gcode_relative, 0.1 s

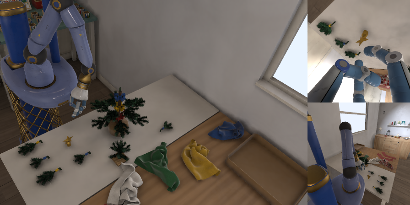R 337 38 166, 14 -49 -86, 88 46 -12, 29, tips 0 28 103, 17 10 147, -16 10 147. Base. Camera 1255 -392 1211, -48 55 -68, 66 74 13

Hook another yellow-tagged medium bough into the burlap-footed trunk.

G91 G1 X1.6 Y-19.4 Z-9.4 A3.6 B4.7 C4.8 S28.4
